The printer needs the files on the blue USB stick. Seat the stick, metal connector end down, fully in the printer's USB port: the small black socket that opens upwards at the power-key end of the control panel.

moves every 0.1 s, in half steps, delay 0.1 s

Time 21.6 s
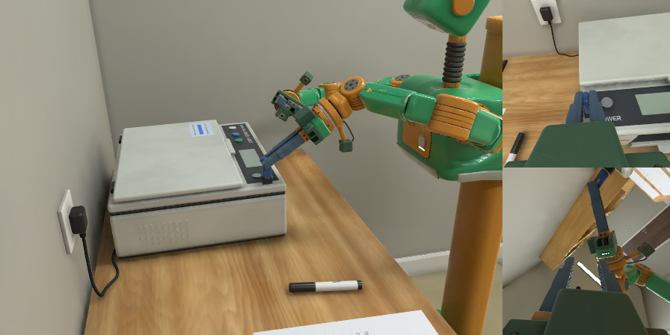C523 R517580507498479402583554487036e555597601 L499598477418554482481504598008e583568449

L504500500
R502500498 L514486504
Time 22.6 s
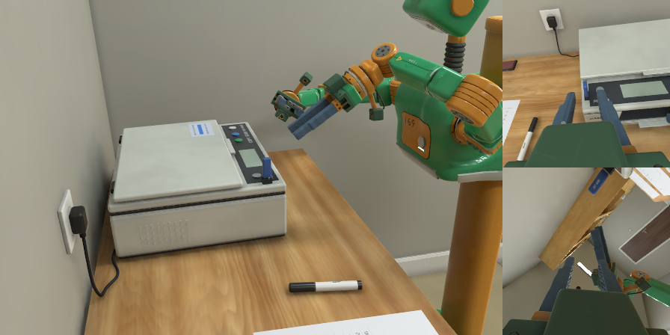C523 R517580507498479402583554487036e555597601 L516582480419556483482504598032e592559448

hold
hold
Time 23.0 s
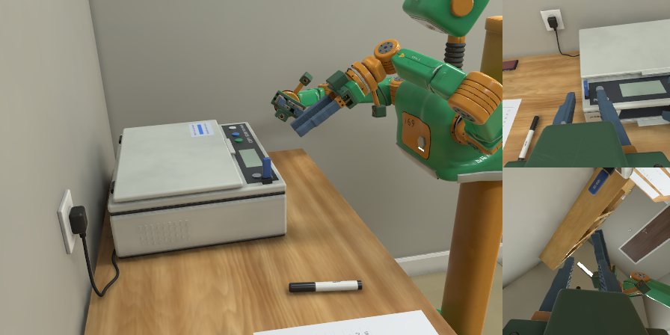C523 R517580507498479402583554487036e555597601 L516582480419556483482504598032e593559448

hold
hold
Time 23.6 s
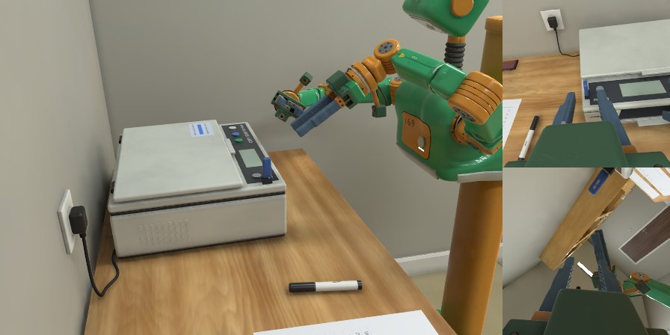C523 R517580507498479402583554487036e555597601 L516582480419556483482504598032e593559448

hold
hold
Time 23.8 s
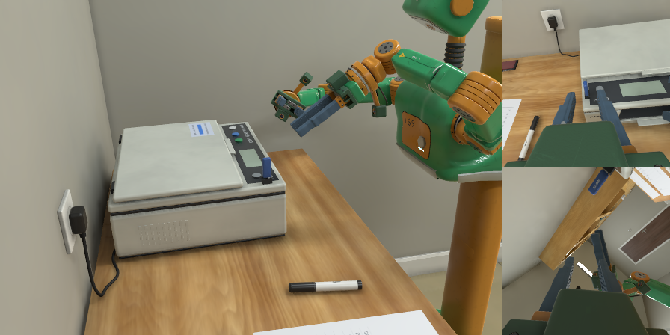C523 R517580507498479402583554487036e555597601 L516582480419556483482504598032e593559448

hold
hold
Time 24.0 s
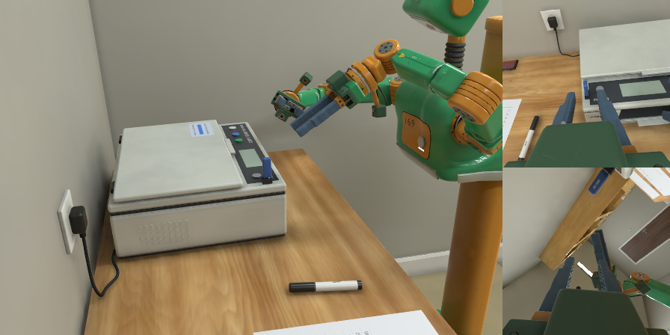C523 R517580507498479402583554487036e555597601 L516582480419556483482504598032e593559448

hold
hold
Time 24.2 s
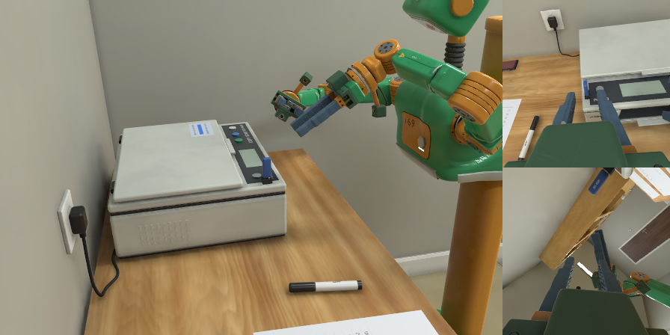C523 R517580507498479402583554487036e555597601 L516582480419556483482504598032e593559448

done
